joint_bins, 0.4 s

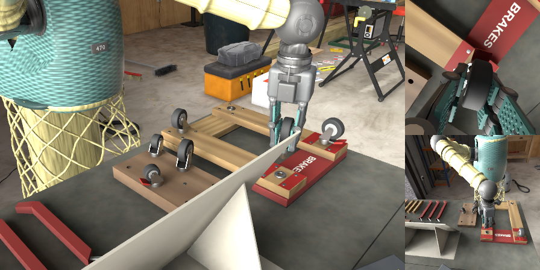R joints 116 16 54 77 -57 -71 -62, 873 -22 138, 0 0 -100, 95 32 0, 24. Torso joints 541. Base. Camera 1219 -650 509, -60 65 -47, 74 68 0

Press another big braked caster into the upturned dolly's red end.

124 128 126 130 125 134 130 0 128 128 128 128
